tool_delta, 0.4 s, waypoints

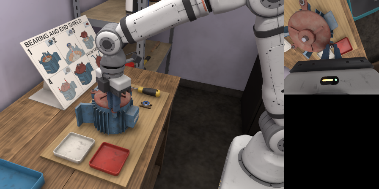R -67 447 566, 1 100 0, 70 -1 -71, 14. Camera 602, 3 57 82, 100 -5 0

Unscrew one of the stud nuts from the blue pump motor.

R500500500500500508486
